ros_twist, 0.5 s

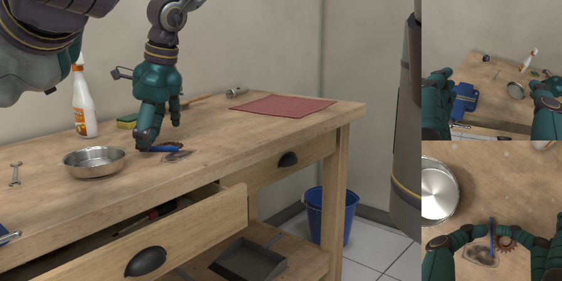R 722 312 21, 24 10 -97, 61 -79 7, 17, tips 0 -24 208, 37 164 207, 0 21 211, -37 164 206. L 498 718 270, 93 -3 -37, 8 -96 27, 202, tips 0 120 232, 37 -117 234, 0 -117 234, -37 -117 234. Camera -156 893 350, 70 -65 -30, -69 -72 -5

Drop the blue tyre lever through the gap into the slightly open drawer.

right_twist: {linear: {x: 0.001, y: 0.000, z: -0.035}, angular: {x: 0.00, y: 0.00, z: 0.00}}
right_gripper: {position: 0.017}
right_thumb: {thumb_x: 0.000, thumb_y: 0.000, thumb_z: 0.000}
right_index: {index_x: 0.000, index_y: 0.000, index_z: 0.000}
right_middle: {middle_x: 0.000, middle_y: 0.000, middle_z: 0.000}
right_ring: {ring_x: 0.000, ring_y: 0.000, ring_z: 0.000}
left_twist: {linear: {x: 0.000, y: 0.000, z: 0.000}, angular: {x: 0.00, y: 0.00, z: 0.00}}
left_gripper: {position: 0.202}
left_thumb: {thumb_x: 0.000, thumb_y: 0.000, thumb_z: 0.000}
left_index: {index_x: 0.000, index_y: 0.000, index_z: 0.000}
left_middle: {middle_x: 0.000, middle_y: 0.000, middle_z: 0.000}
left_ring: {ring_x: 0.000, ring_y: 0.000, ring_z: 0.000}
